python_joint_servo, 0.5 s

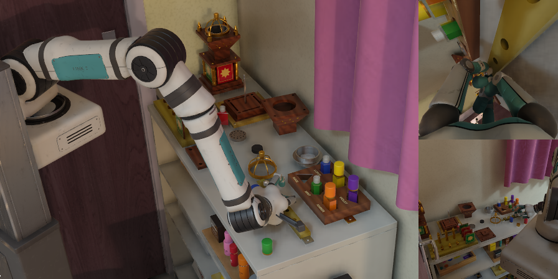R joints 71 70 88 -103 -63 -84, 432 -424 25, 81 31 -50, -48 84 -27, 13, tips 0 -12 146, -22 7 87, -9 -14 111, -8 13 147, -39 -13 146. Torso joints 766. Base. Camera -594 -1286 1115, 57 61 -55, 69 -72 -8
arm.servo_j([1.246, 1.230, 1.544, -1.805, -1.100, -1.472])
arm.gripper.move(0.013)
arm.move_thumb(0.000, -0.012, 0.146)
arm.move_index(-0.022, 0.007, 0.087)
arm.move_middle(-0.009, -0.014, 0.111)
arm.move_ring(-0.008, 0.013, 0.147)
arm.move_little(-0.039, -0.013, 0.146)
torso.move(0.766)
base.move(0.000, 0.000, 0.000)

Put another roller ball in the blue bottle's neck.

arm.servo_j([1.245, 1.190, 1.573, -1.810, -1.102, -1.461])
arm.gripper.move(0.000)
arm.move_thumb(0.000, -0.007, 0.143)
arm.move_index(-0.020, 0.007, 0.093)
arm.move_middle(-0.012, -0.016, 0.105)
arm.move_ring(-0.006, 0.007, 0.144)
